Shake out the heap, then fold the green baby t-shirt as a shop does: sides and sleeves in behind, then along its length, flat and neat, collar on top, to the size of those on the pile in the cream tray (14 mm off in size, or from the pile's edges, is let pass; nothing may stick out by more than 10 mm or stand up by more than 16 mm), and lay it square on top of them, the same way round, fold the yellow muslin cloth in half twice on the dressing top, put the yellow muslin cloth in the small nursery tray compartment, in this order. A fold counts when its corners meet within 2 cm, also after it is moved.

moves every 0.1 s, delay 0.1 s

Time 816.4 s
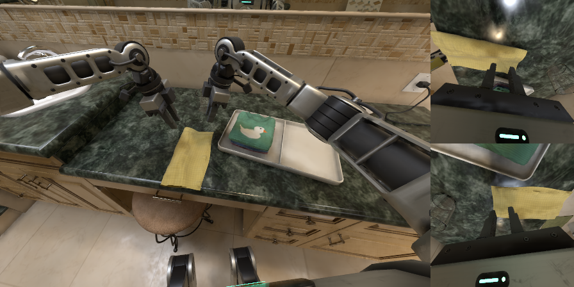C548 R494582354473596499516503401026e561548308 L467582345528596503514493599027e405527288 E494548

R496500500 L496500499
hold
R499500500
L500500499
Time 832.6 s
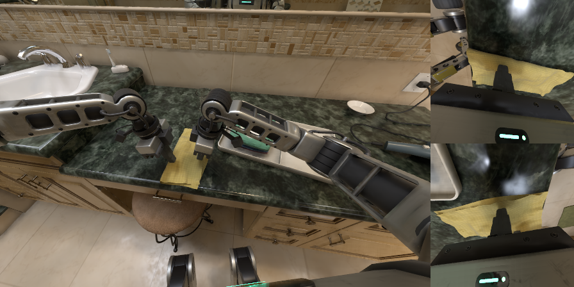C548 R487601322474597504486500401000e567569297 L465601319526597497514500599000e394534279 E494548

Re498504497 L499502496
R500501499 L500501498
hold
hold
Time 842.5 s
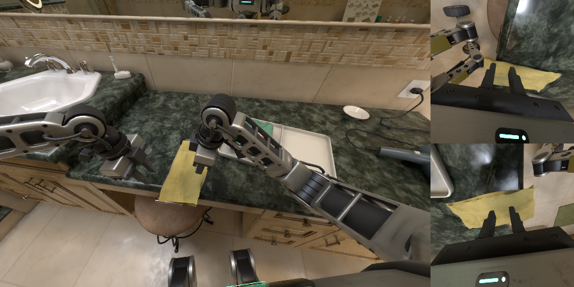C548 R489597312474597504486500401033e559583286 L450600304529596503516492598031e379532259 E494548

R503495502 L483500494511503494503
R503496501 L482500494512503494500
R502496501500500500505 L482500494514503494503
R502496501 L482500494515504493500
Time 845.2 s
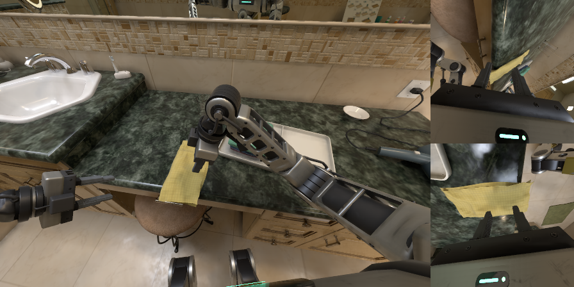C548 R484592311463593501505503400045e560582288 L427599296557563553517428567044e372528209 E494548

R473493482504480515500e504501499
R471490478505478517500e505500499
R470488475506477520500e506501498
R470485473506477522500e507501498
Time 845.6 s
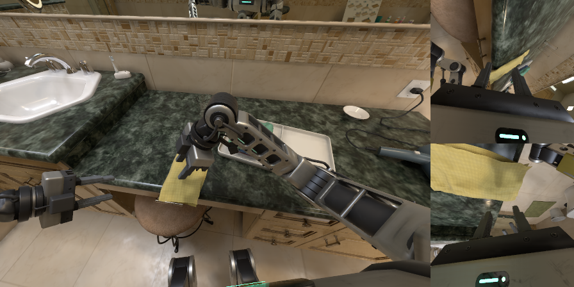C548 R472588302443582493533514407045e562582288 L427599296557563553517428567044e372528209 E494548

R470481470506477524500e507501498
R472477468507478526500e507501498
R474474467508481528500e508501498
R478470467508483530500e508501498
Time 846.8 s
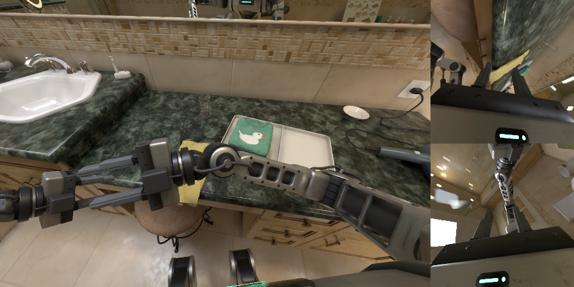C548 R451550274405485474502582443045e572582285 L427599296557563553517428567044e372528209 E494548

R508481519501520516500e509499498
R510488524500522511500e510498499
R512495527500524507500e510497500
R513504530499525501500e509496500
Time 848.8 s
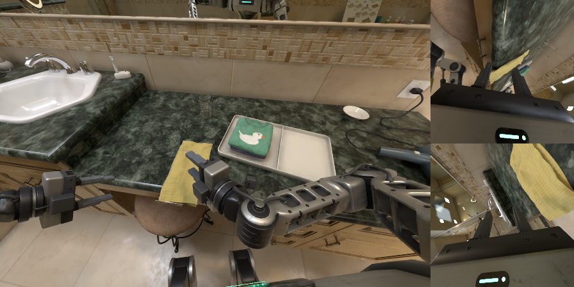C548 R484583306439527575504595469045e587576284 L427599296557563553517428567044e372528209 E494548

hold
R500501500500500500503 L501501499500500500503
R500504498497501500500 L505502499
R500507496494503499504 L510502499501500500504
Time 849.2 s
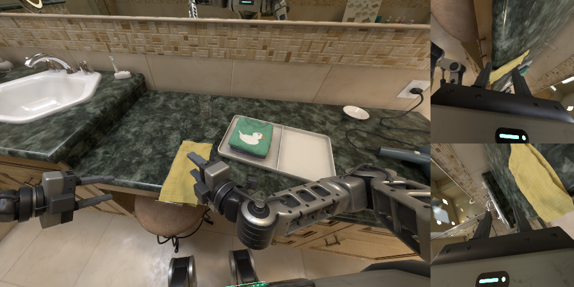C548 R484584306440529575505595468048e586576284 L427599296557563553517428567047e372528209 E494548

R499510494491505499500 L514503499
R499512494490506499505 L516504498502500499505
R499513493490506499500 L517504498
R499514492489507499505 L518504498502500500504
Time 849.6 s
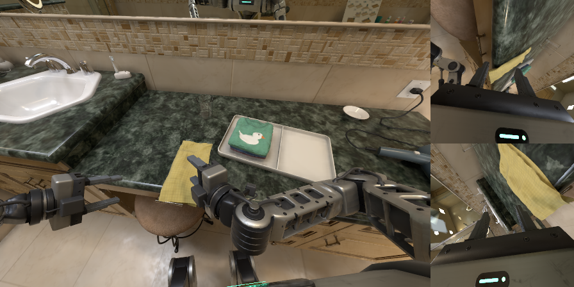C548 R484588304446539574504590456057e581580283 L433601295558561554516426566055e371529213 E494548

R499513493490507499500 L518504499
R499511494492506498500 L515504499
R499510495493505498504 L514503499501500500504
R499509495494505499500 L513502499
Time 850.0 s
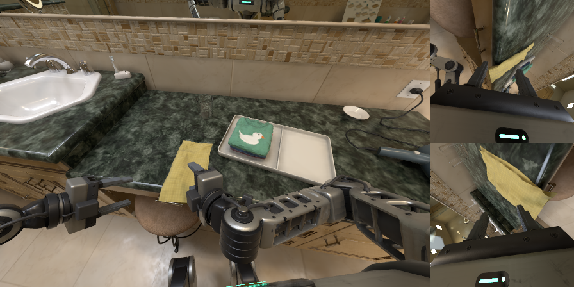C548 R484593301454550573501583444066e575585281 L440602295558560555516425564063e371530217 E494548

R500508495495505499500 L513502499
R500508495495505498504e489505499 L513502499500499500504
R499510494494505497500 L515503499
R498511493493506497503 L518504500499499501504
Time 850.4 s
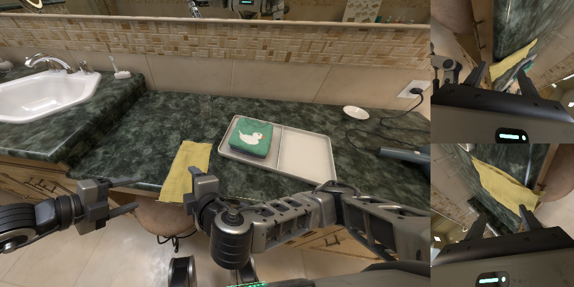C548 R484597298460557572498578437070e570587279 L446603294558560555516425564067e371532221 E494548

R499511492493507496500 L522503502497499501500
R499511492493507495503 L523502502496498501504
R499511492494507496500 L521503502495498501500
R499511493495506496500 L519504502495499502500
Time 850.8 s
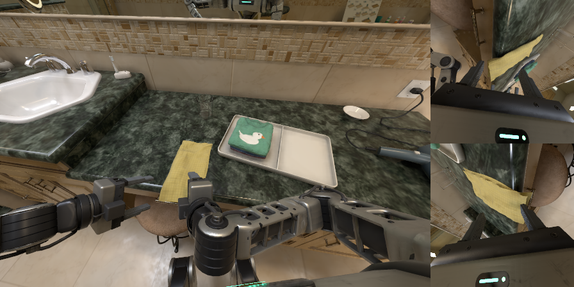C548 R483602295471567569496571430076e563591276 L455604295556563554516428568075e371537231 E494548

R499512494496505497500 L514504503497499502500e503514514
R499512497498503498504 L510504502498499501504
R500514498499501499500 L505508501
R500516500 L502512501
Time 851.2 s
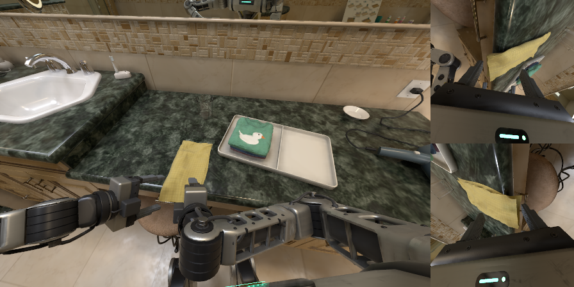C548 R483607293478571567495568427080e561592274 L461607296554566552516432571079e373542236 E494548

R500517501 L500516501
R500518500501500500500 L500518500
R500516500 L500517500501500500500
R501511501501500500503 L500513501502500500503
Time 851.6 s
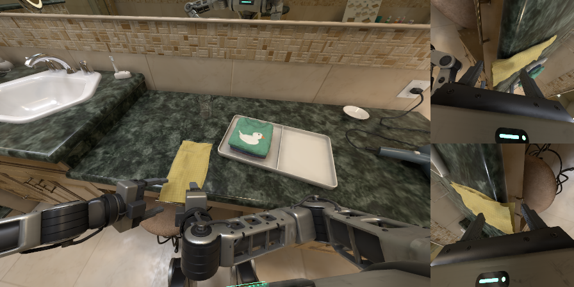C548 R483614293478571568494568427080e563593272 L461613296554566552516432571079e374549234 E494548

R501506503502500499500 L500508503502500500500
R500503504503500499500 L501504504503500499500
R500501506505500500500 L502501506505500499500
R501500508506500500500 L501500507506500499500e506518485
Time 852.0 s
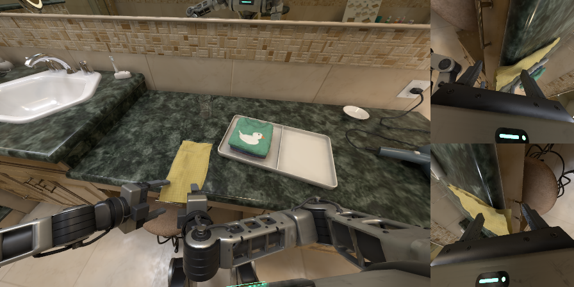C548 R483617294479568570495571430083e564593272 L461617297555564554516429568082e376555230 E494548

R502499509507500499500 L501499509506500499500e506517486
R501499509506500499497 L500500509506500499497e507516487
R501500508505500499500 L501500508506500499500e507513490
R501500507505500499500 L500500506505500500500e505510492
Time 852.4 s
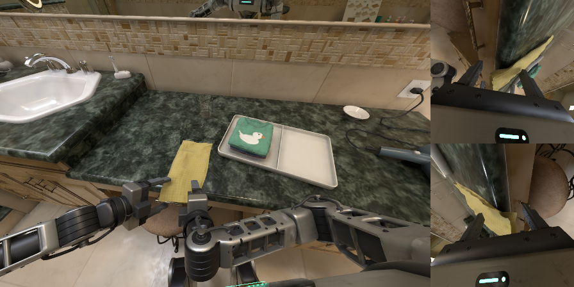C548 R483617298480562576496577436080e564592273 L462616301556558560515423561079e378562224 E494548

L500500504
hold
hold
R500500500
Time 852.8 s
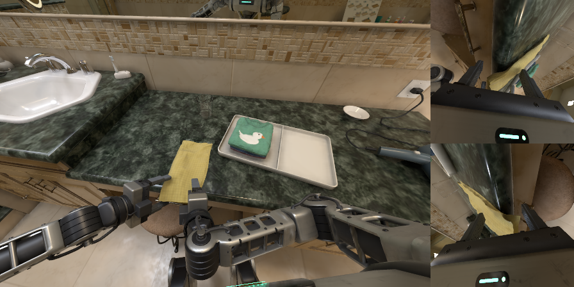C548 R483616299480559578496579439080e564592274 L462616302556556561515421559079e379563224 E494548

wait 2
R500498500500500500497 L500498500501500500497
R500497499501500500493 L500496499501500500493
R500495499 L500495499e501501495
R500495499501500500495 L500495499501500500495
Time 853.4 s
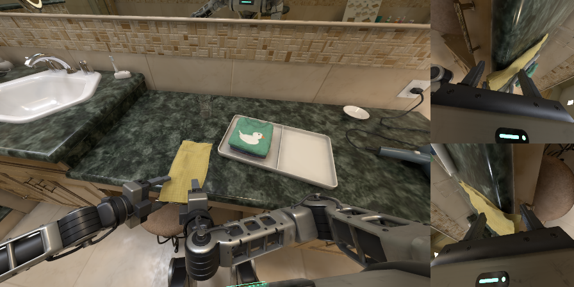C548 R484615299480558579496580440073e564592274 L462615302556556562515420558072e379563223 E494548

R500494499 L500495499
R500495499500500500494 L499494499501500499494
R500495499 L499495499e500500495
R500496498501500500495 L500496498500500500495e501502494
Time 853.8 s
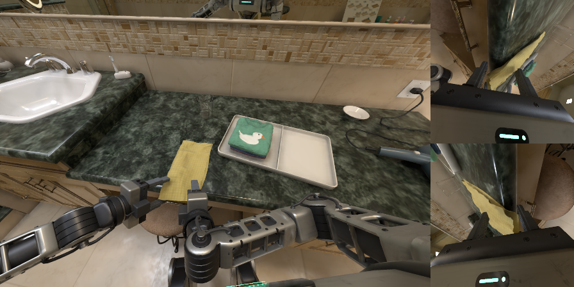C548 R484613299480558579496580440062e564592274 L461613302556554563514419557061e379563221 E494548

R500497498 L500497498e501502495
R499498498500500500493 L500498499500500500493
Re498498503 L500499499
R500499498500500500494 L500498498500500500494e502501495
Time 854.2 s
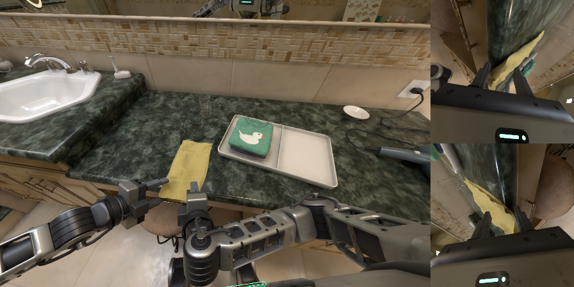C548 R483612298480558579496580441050e563592274 L461612301556554562515419557049e379563219 E494548

R500499498 L499498498e502502494
R500499498500500500496 L499499498500500500496
R500499499
R500499499 L500500499
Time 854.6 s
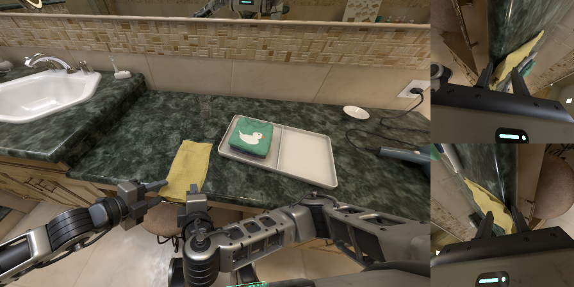C548 R483612297480558579496580441040e563592275 L461611300556555562515419557039e380564218 E494548

Le502503496
hold
hold
L500500500
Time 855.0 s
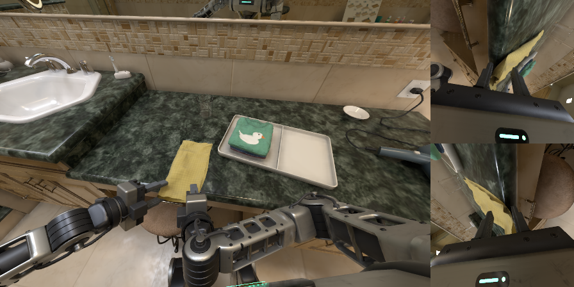C548 R483611297480558579496580441040e562592274 L461611300556555562515419557039e380564217 E494548

R500500500500500500495 L500500500500500500495
R500501499 L500500499
R500501499500500500493 L499501499500500500493
R500502498 L499502498e503503494
R500503498500500500493 L499503498500500500493
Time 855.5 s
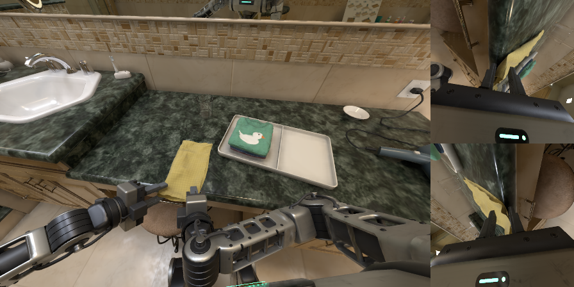C548 R483612297480558579496580441028e562592274 L461611300556555562515419557027e380565216 E494548

R500503497 L500503497
R500503497500500500493 L500503498500500500493e503504494
R500503497 L499503498
R499502498500500500494 L499502498500500500494
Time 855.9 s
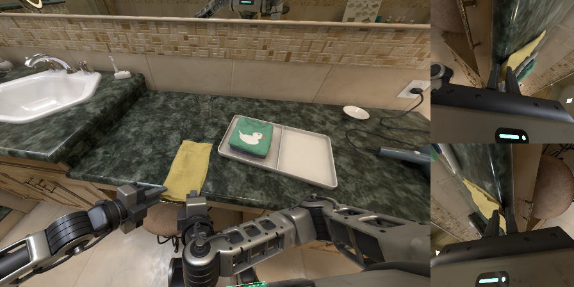C548 R483613296480558579496580441014e562593273 L461613299556555562515419557013e382566213 E494548

R499502498 L499502498e503503494
R500502498500500500497 L500502498
L500503498
L499503499
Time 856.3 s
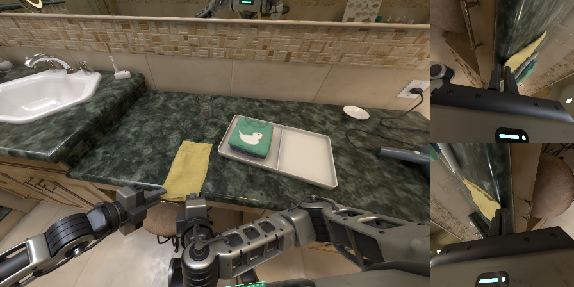C548 R483613295480557580496581441003e562593273 L461614298556554562515419557009e383567211 E494548

R501504499 L499502499e504504494
hold
hold
L500500500
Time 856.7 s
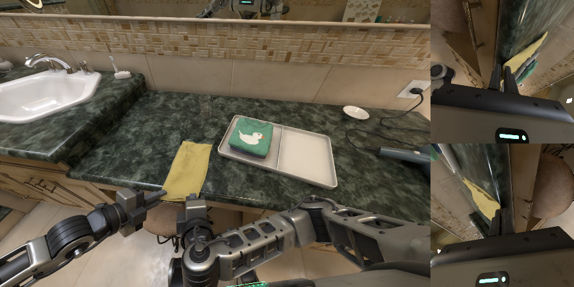C548 R483613295480556580496581442003e562593273 L460615297556554562515419557009e384568210 E494548

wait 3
R501502501497500499500 L500498501
R501499502 L501495503498500500500
R501496504496500500500 L501493505497500501500
R502493506496500500500 L501492505497500501500
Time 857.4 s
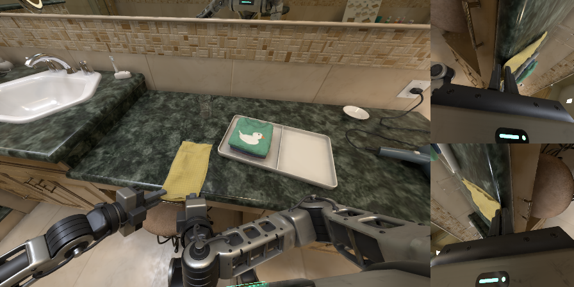C548 R483613295480559579496580440002e562593273 L461613298556556562515420559009e383568211 E494548

R501491507497500500500 L501491506497500500500
R501490506497500500500 L500490507497500500500
R501490506497500501500 L501490507497500500500
R501490507496500501500 L501490506497500501500
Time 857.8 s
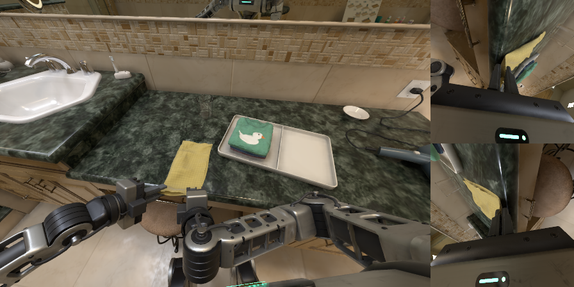C548 R484609298480563575496576436002e563591275 L461609301555559559515423562009e382568215 E494548

R501490508496500501500 L501490507496500501500
R501490508496500500500 L501490508496500501500
R501490507496500500500 L501490507496500500500
R500491507495500501500 L501491507495500500500
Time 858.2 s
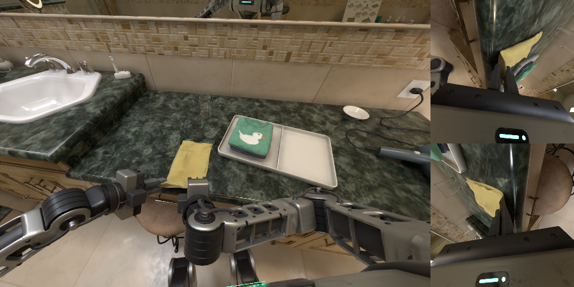C548 R484605301479567572495572431002e563590277 L461605304555563556516427566009e382569220 E494548

R500491507495500501500 L501491508495500501500
R501491508495500501500 L501491508495500501500
R501490508494500501500 L501491508494500501500
R502490508493500501500 L501490508493500501500
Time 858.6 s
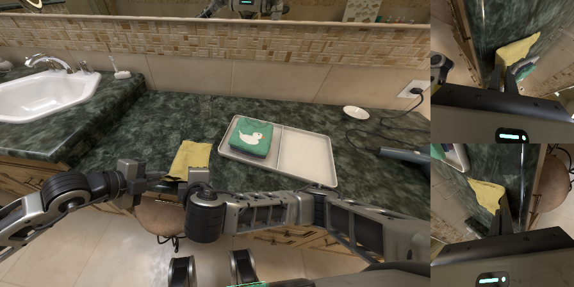C548 R484601304478572566494567426002e562589279 L462601307554567551517432572009e383570227 E494548

R501490508493500501500 L501490508493500501500
R501491509493500501500 L502490508492500501500
R501491509492500501500 L502491509492500501500
R502491509492500501500 L501491509492500501500
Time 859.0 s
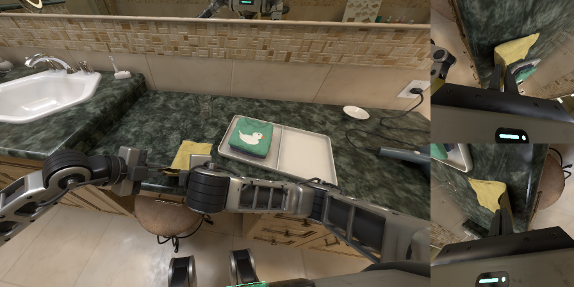C548 R485596308477578558493558419002e561587282 L462597310553573543518441579009e386572237 E494548

R501492509492501501500 L501492509492500501500
R501493509492501501500 L501493510492500501500
R501495509492500501500 L501495510492500501500
R501496509492500501500 L501496509492500501500
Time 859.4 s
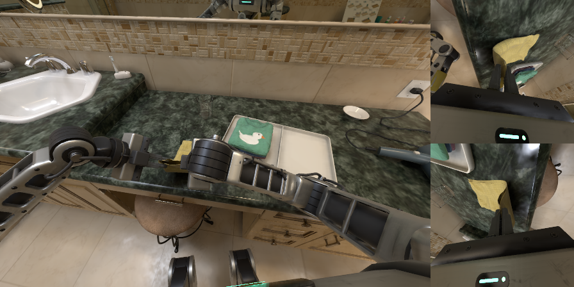C548 R486593312476584548492548413002e560585284 L463593314552579534519451585009e389572246 E494548

R501497510492500501500 L501496509492500501500
R502497510492500501500 L501497509492500501500
R502498510492500501500e501493508 L502498510492500501500
R501498510492500501500e502491510 L502498511492500501500
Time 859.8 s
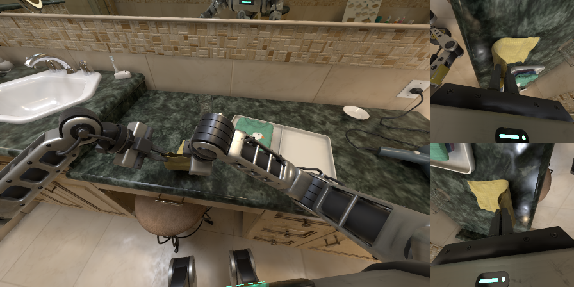C548 R486592316474589538492537407002e559583286 L463592318551583524519462591009e393572255 E494548

R501498511492500501500e503490510 L501498511492500501500
R502498511491500501500e503490510 L501498511492500501500
R502499510491500501500e503491509 L502498510492500502500
R501498510492500502500e502491508 L502499510492499502500
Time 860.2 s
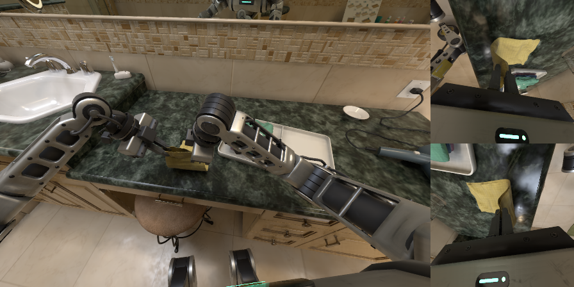C548 R487591321473593526491525404002e560579291 L464591323549586513520474594009e397571263 E494548

R501498509493500502500e502491508 L501499509493499501500
R501498508494500501500e503491508 L501499508494500501500
R501499507495500500500e503491507 L501499507495501501500
R501500505495500500500e503492506 L501499505496500501500
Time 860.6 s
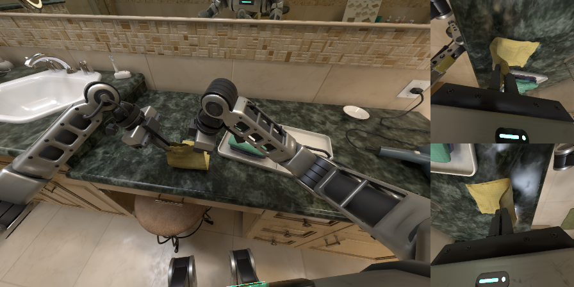C548 R487590324471594517491515402002e561575294 L465591327547588504520484597009e401569269 E494548

R501500503 L500499503497500500500
hold
hold
hold
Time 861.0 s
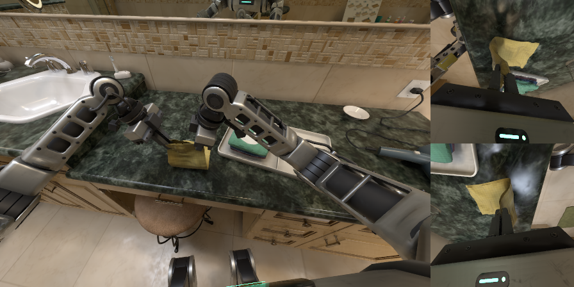C548 R487590325471595514491511401002e561574295 L465590328547588501520488597009e402568271 E494548

hold
hold
hold
L499500500
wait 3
R500502502499500500500 L501502503499500500500
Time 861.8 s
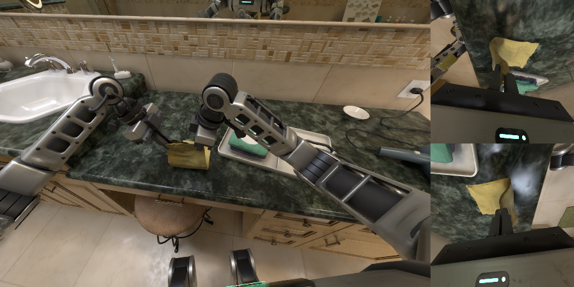C548 R487590325471595514491511401002e561574295 L464590328547588501520488597009e402568271 E494548

R501504505498500501500e505495503 L502504506498500500500
R502505507497500501500e507493505 L502505507497500501500
R503505508496500501500e506493504 L503505508497500501500
R503506509496500501500 L503506509496500501500
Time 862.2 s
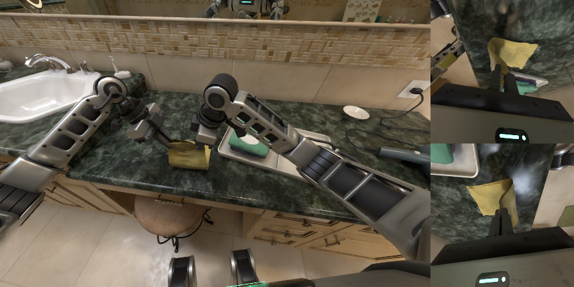C548 R488592327471595510491508401002e563572296 L465592330547588498520491598009e405568274 E494548

R503506510496500501500 L503506510496500500500
R503507509496500500500 L503507511496500500500
R503507510496500500500 L503507511496500501500
R503507510496500501500 L503507510496500501500
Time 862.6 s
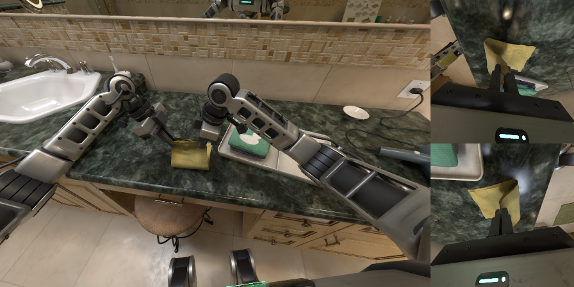C548 R489595331470595505491502400002e563571297 L466595335546588493521497598009e410567278 E494548

R503507510496500501500 L503507510497500501500
R502507509497500500500 L502507509497500501500
R502507508498500500500 L502507508
R502508508498500500500 L503507508498499500500
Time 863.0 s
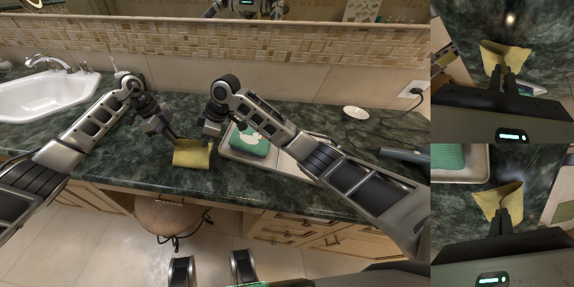C548 R490598336469595500491497400002e563571297 L467598339545589488521503598009e414565282 E494548

R503508508 L502507508498499500500
R502509508498500500500 L502509508
R502510507 L502510508499500500500
R502509507499500500500 L502510508
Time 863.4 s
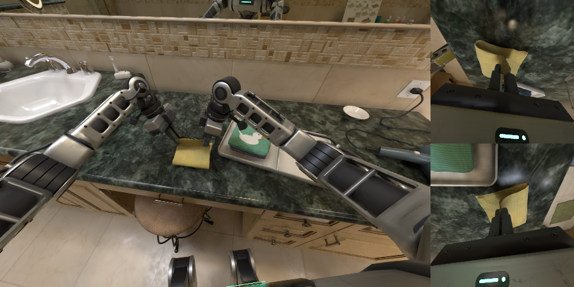C548 R491602339469595497491494401002e562570297 L469601342545588486520505598009e417564284 E494548

R502509507499500500500 L502509508499500501500
R502509507 L502509507499500501500
R502509507499500501500 L502509507499500500500
R502509506 L501509506499500500500
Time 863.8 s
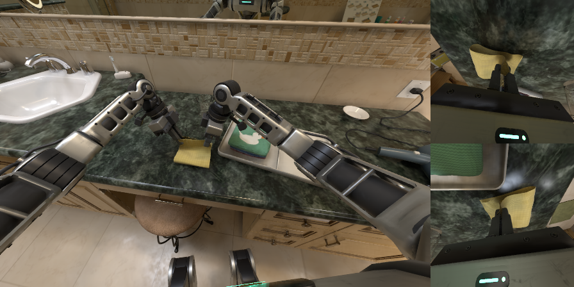C548 R492605342469595496491492401002e561570297 L469606345544588484520507598009e421563286 E494548

R501508506499500500500 L501507505
R501506505 L501506505
R501505504499500500500 L501505504499500500500
hold
